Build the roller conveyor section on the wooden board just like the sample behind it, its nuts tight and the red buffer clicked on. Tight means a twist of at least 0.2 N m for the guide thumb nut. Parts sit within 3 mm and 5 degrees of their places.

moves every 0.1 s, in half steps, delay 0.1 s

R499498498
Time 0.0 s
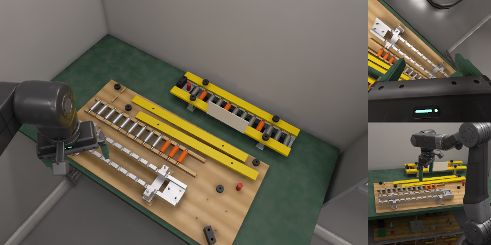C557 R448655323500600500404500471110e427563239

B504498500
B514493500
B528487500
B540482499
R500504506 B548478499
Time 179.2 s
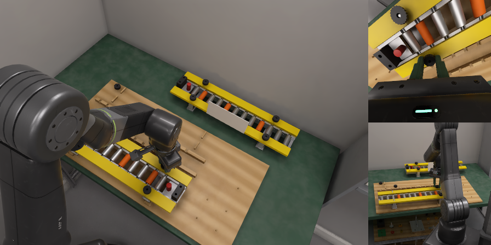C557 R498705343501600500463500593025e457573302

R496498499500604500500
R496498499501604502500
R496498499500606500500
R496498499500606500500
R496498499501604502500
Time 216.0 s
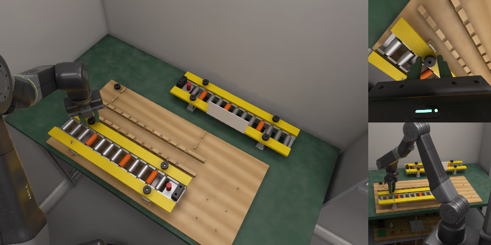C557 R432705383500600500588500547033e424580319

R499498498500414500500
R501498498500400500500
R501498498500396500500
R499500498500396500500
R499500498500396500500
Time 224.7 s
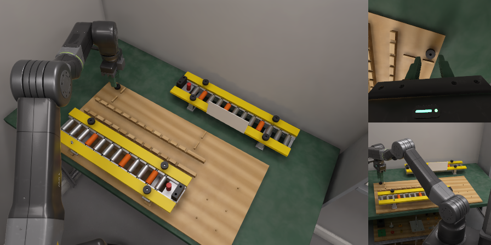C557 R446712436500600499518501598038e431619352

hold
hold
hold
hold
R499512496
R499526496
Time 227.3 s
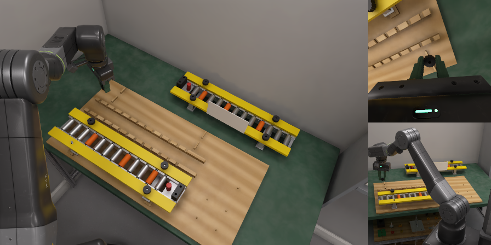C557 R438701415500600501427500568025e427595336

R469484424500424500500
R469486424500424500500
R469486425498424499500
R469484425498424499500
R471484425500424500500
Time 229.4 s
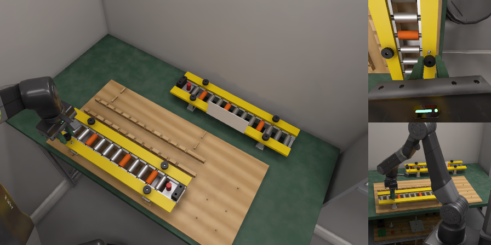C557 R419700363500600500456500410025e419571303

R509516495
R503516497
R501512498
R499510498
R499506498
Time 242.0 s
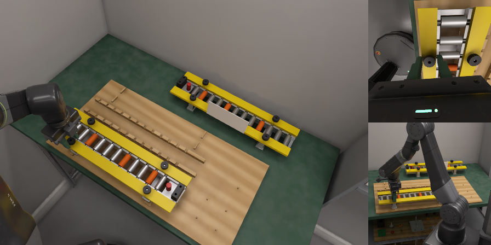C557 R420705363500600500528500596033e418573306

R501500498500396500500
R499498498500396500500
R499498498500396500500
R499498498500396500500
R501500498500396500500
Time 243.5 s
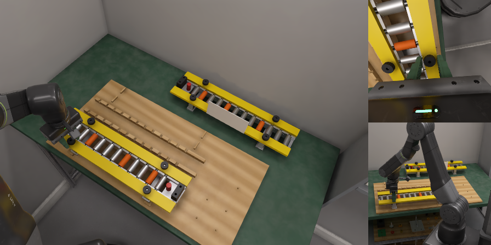C557 R420705363500600500456500410033e418573306

R499500498500396500500
R499498498500396500500
R499498498500396500500
R501498498500396500500
R501500498500396500500
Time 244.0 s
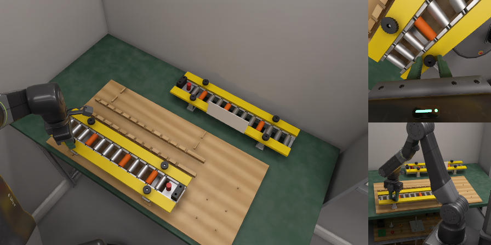C557 R420705363500600499542499409033e418573306

R501498498502396499500
R499498498500398500500
R499498498500410500500
R500500500501430502500
R502500499501460502500
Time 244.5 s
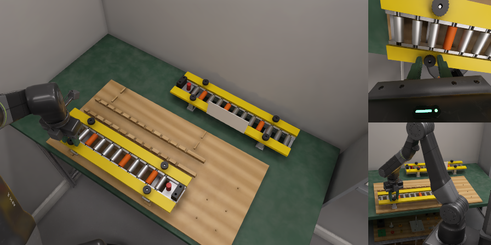C557 R420705363500600500598500482033e418573306

R501498498500486500500
R499498498
hold
R499500498500502500467
hold
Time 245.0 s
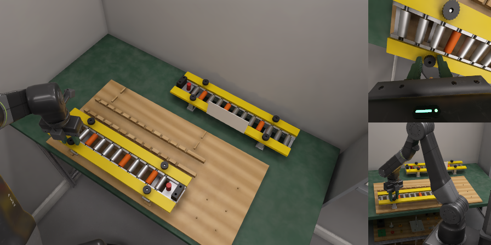C557 R420705363500600500599500488033e418573306

hold
hold
hold
hold
R499498498500504500500
R499498498500528500500
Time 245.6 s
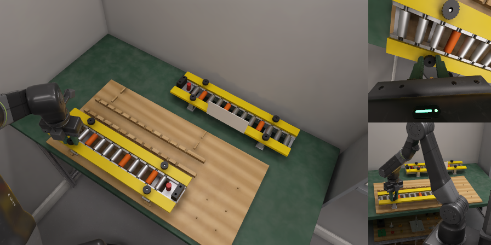C557 R420705363500600500599500487025e418573306

R499498498500556500500
R499498498500580500500
R499498498500598500500
R499498498500604500500
R499498498500604500500
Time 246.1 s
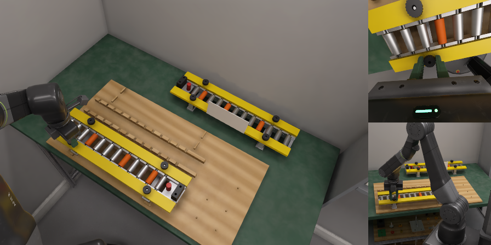C557 R420705363500600499570500428025e418573306

R499498498500604500500
R499498498500604500500
R499498498500604500500
R499498498500604500500
R499498498500606500500
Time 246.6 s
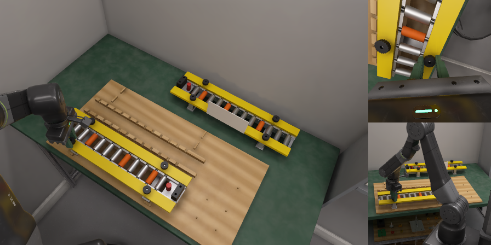C557 R420705363499600500479500402025e418573306

R499498498499606498500
R500498500499604498500
R500498500500604500500
R500498500500604500500
R500498500500604500500
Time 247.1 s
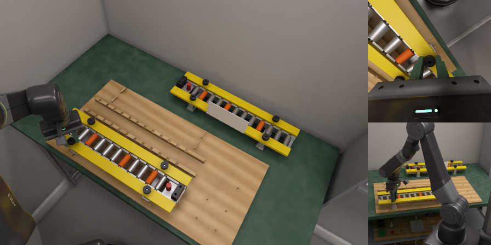C557 R420705363500600500407500464025e418573306

R500498500500606500500
R500498500500606500500
R500498500500604500500
R500498500500604500500
R500498500500604500500
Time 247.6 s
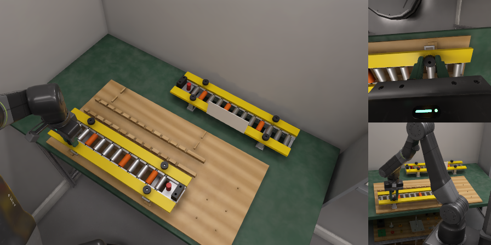C557 R420705363500600500419500559025e418573306

R500498500500604500500
R500500500500606500500
R501500498499606498500
R501500498500604500500
R501500498500604500500
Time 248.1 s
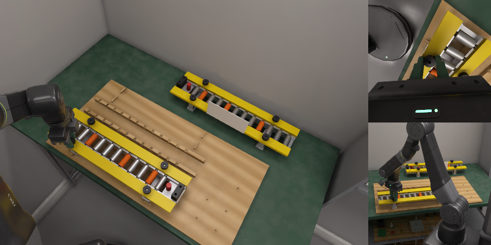C557 R420705363500600500515500599025e418573306

R501500498500604500500
R499500498500602500500
R499500498500590500500
R499500498500572500500
R501500498500540500500
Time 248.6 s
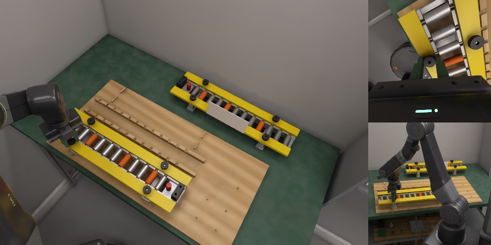C557 R420705363500600500585500553025e418573306

hold
R501500498500502500500
hold
hold
R499500498500500500510
R499500498500500500508
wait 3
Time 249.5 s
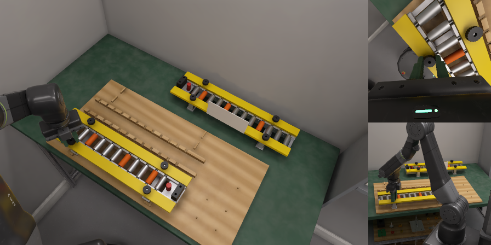C557 R420705363500600500588500548031e418573306

hold
R502498499500496500500
R502498499500472500500
R499498498500442500500
R499498498500418500500
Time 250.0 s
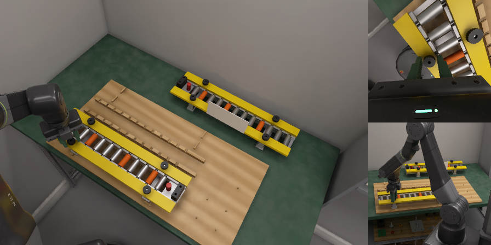C557 R420705363500600500583500555033e418573307

R499498498500404500500
R501498498500398500500
R501498498500396500500
R499500498500396500500
R499500498500396500500
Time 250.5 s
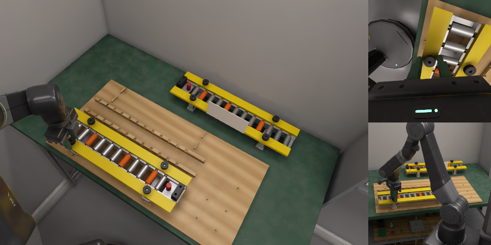C557 R420705363500600500510500600033e418573306

R499498498500396500500
R502498499500396500500
R502498499500394500500
R499500498500394500500
R499498498500396500500
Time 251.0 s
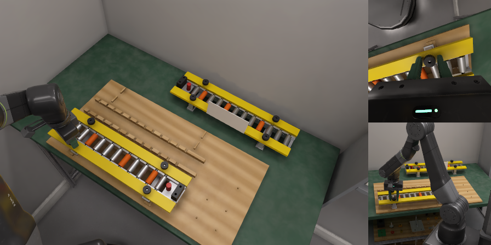C557 R420705363500600500416500554033e418573306

R499498498500396500500
R499498498500396500500
R501500498500396500500
R501500498500396500500
R499498498500396500500
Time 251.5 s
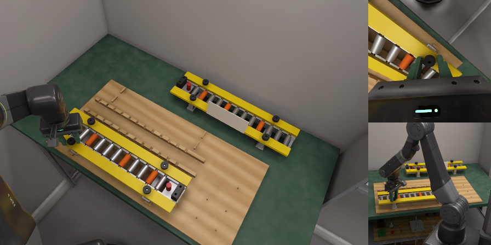C557 R420705363500600500405500469033e418573306

R499498498500396500500
R500498500500396500500
R502500499500396500500
R501500498500396500500
R499498496500396500500
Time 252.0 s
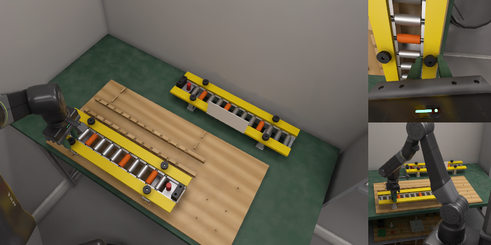C557 R420705363500600500483500402033e418573307

R499498498500396500500
R501498498502396499500
R501500498500396500500
R499498498500396500500
R500498500500398500500
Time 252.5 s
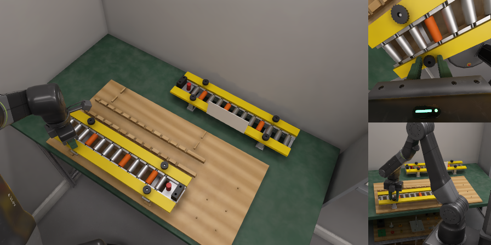C557 R420705363500600499573500431033e418573307

R499498498500410500500
R499500498500428500500
R501500498501460502500
hold
hold
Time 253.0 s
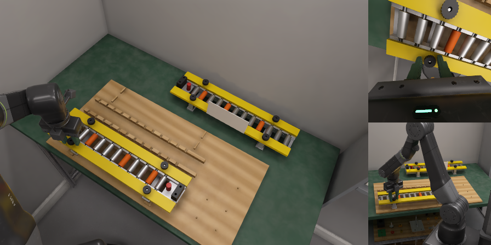C557 R420705363500600500599500487033e418573307

R499498498500500500500
R499498498500500500467
hold
hold
hold
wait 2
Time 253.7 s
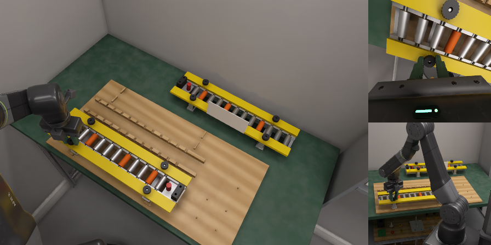C557 R420705363500600500599500487025e418573307

R499498498500504500500
R499498498500528500500
R499498498500558500500
R499498498499584498500
R499498498499600498500
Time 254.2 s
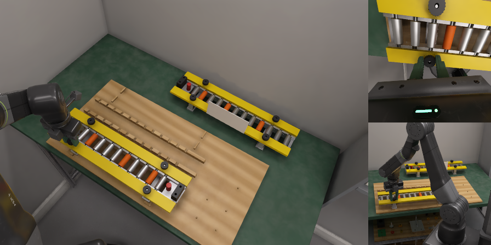C557 R420705363500600500586500450025e418573307

R499498498500606500500
R499498498499608498500
R499498498499608498500
R499498498500608500500
R499498498500608500500
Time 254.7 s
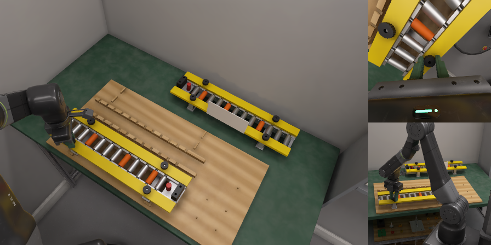C557 R420705363500600500503500400025e418573306

R499498498500608500500
R499498498500608500500
R499498498500608500500
R500498500500608500500
R500498500500608500500
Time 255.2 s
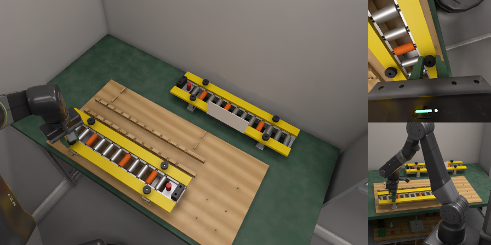C557 R420705363500600500416500445025e418573306

R500498500500608500500
R500498500500608500500
R500498500500608500500
R500498500500608500500
R500498500500606500500
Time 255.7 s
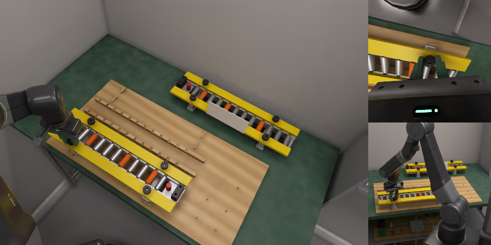C557 R420706363500600500410500543025e418573306

R500498500500606500500
R500498500500608500500
R500498500500606500500
R501498498500592500500
R499498498500572500500
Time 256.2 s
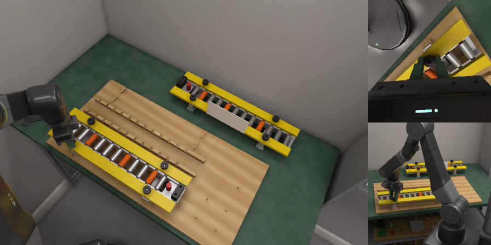C557 R420706363500600500482500598025e418573307

R499498498500550500500
R499498498500534500500
hold
R502498499500508500500
hold
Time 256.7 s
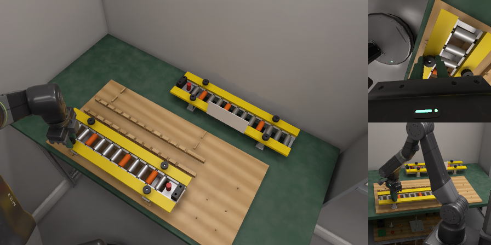C557 R420706363500600500508500600025e418573307

hold
R499498498500500500500
hold
hold
hold
R501498498500500500526
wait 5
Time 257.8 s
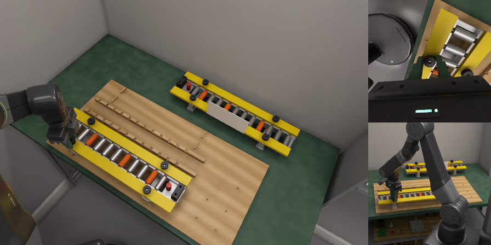C557 R420705363500600500508500600049e418573307

hold
R499500498
R499492498
R499476498500502500500
R501452498
R500424494
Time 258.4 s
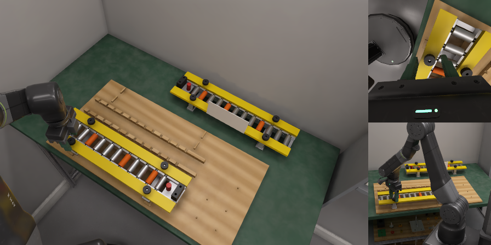C557 R420702363500600500509500600051e419571303

R502408483
R505408459
R506422440
R507444434
R506464440
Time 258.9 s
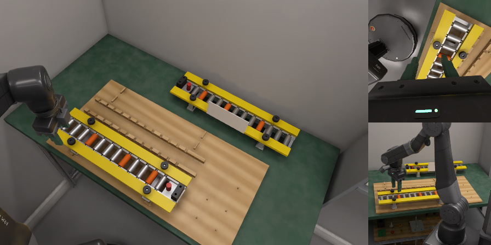C557 R421680353500600500509500600051e425562279

R503478460
R502486477
R501494489
hold
hold
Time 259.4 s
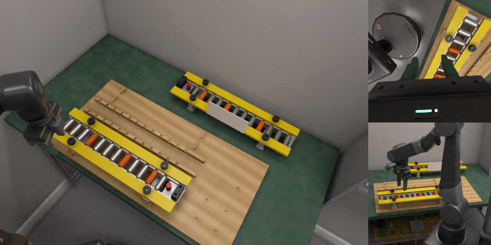C557 R422675345500600500509500600051e427561272

hold
hold
hold
R500500500
hold
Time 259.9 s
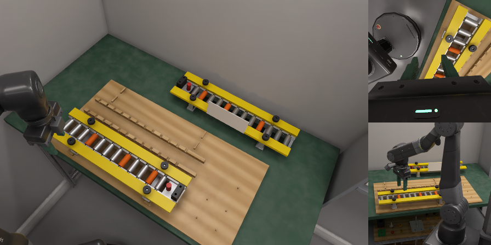C557 R422675345500600500509500600051e427561272

R500500500
hold
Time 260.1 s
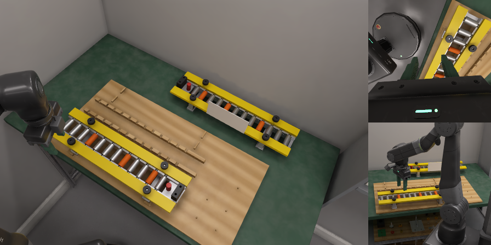C557 R422676345500600500509500600051e427561272

hold
hold
hold
hold
hold
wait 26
done
